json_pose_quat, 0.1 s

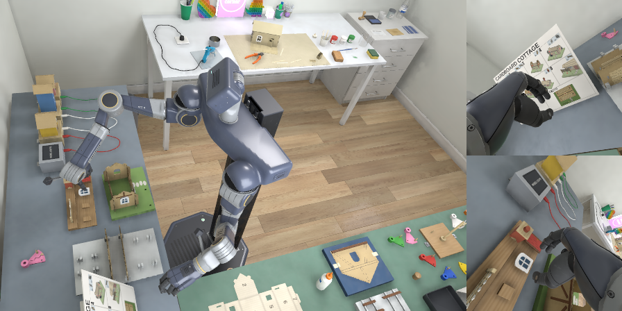R 526 -271 827, -17 4 -99, -13 -99 -2, 49, tips 14 15 124, 24 79 126, 6 79 125, -10 40 66, -21 40 59. L 380 341 931, 34 0 -94, -94 0 -34, 18, tips 15 -30 125, 23 -63 125, 6 -63 126, -9 -40 65, -22 -39 60. Base. Camera 587 752 2147, -43 -52 -74, -86 47 17
{"right": {"position": [0.526, -0.271, 0.827], "rotation": [0.015, -0.994, 0.062, 0.084], "gripper": 0.049, "thumb": [0.014, 0.015, 0.124], "index": [0.024, 0.079, 0.126], "middle": [0.006, 0.079, 0.125], "ring": [-0.010, 0.040, 0.066], "little": [-0.021, 0.040, 0.059]}, "left": {"position": [0.380, 0.341, 0.931], "rotation": [0.122, -0.696, 0.697, -0.123], "gripper": 0.018, "thumb": [0.015, -0.030, 0.125], "index": [0.023, -0.063, 0.125], "middle": [0.006, -0.063, 0.126], "ring": [-0.009, -0.040, 0.065], "little": [-0.022, -0.039, 0.060]}, "base": [0.000, 0.000, 0.000]}

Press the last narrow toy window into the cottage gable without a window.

{"right": {"position": [0.529, -0.270, 0.801], "rotation": [0.007, -0.995, 0.078, 0.061], "thumb": [0.015, 0.015, 0.124], "ring": [-0.010, 0.041, 0.065], "little": [-0.021, 0.040, 0.058]}, "left": {"gripper": 0.019, "index": [0.024, -0.063, 0.125], "ring": [-0.009, -0.040, 0.066]}}
